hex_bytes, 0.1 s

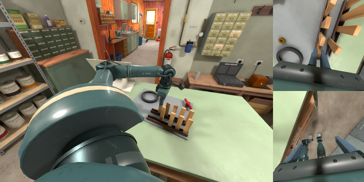R 390 310 -80, 0 100 0, 46 0 -89, 110. L 157 419 464, 0 100 0, -49 0 -87, 11. Base. Head 63 35. Camera 1388, 0 58 81, 100 0 0

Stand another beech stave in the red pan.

8008008008008008000008028007B7800800800FEE800800800800800
